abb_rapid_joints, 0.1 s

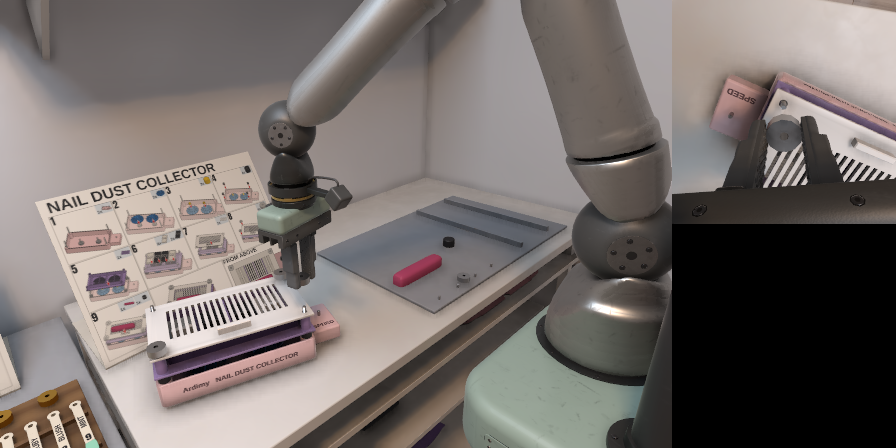R joints -25 16 13 118 -5 47 -153, 387 251 159, 0 0 -100, -23 97 0, 25. Torso joints 498. Base. Camera -107 587 492, 71 -59 -39, -66 -75 -5
MoveAbsJ [-24.6,16.4,12.9,117.6,-5.2,46.6,-152.7], vmax, fine, tool0;
g_MoveTo 25.0;
Set_torso [497.9];
Set_base [0.0,0.0,0.0];

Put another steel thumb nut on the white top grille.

MoveAbsJ [-24.3,16.2,13.1,117.7,-4.7,46.5,-153.1], vmax, fine, tool0;
g_MoveTo 0.0;
Set_base [0.0,0.2,0.0];
